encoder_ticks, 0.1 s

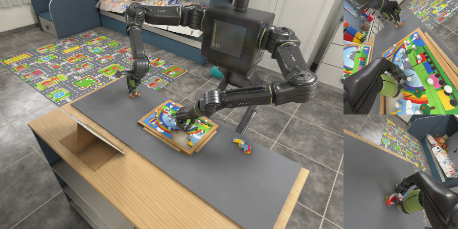R joints 99 42 -125 98 -94 97 -11, 430 -324 34, 1 0 -100, -40 -92 0, 15, tips 15 32 124, 24 62 126, 7 62 125, -10 40 66, -21 39 60. L joints 86 36 -103 93 107 -41 -36, 476 53 40, 1 -1 -100, -14 99 -1, 6, tips 15 -36 125, 24 -57 126, 7 -56 126, -10 -40 63, -22 -39 57. Torso joints 303. Base. Camera 1093 455 732, -60 -47 -65, -63 78 3
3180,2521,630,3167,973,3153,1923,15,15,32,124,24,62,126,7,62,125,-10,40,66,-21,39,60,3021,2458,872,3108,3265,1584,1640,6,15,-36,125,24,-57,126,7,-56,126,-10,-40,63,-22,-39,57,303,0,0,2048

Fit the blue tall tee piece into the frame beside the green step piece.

3180,2521,630,3167,973,3153,1923,7,15,36,124,24,56,126,7,57,125,-10,40,66,-21,39,60,3021,2458,872,3108,3265,1584,1640,10,15,-33,125,24,-60,126,7,-59,126,-10,-40,64,-21,-39,57,303,0,0,2048
